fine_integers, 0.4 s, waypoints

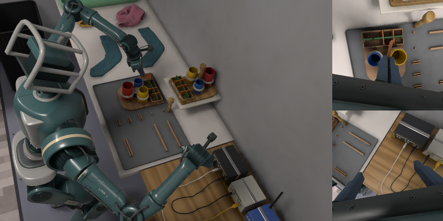R 506 -365 279, 35 36 -86, 70 -71 -1, 110. L 491 217 179, 32 -11 -94, -33 -94 0, 3. Base. Camera 28 -872 1369, 32 54 -78, 92 -38 11
50587,-36527,27925,-26390,-10722,-7081,11000,49119,21730,17924,29939,-5028,5268,273,0,0,0

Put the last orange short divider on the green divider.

50601,-36525,27926,-26389,-10722,-7080,11000,53441,24863,11925,30809,-853,5475,327,-11,-1,0
